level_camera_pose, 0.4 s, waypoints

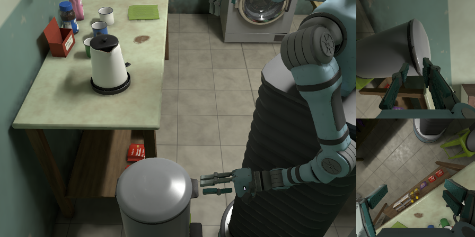R 192 653 1311, 0 100 0, -67 0 -74, 120. L 98 937 641, -97 24 5, -22 -94 25, 34. Camera 1779, 0 70 71, 100 0 0
R548663578500600500433500426120 L525734410403524505478406525034

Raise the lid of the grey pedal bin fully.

L517732410403525497475406522034
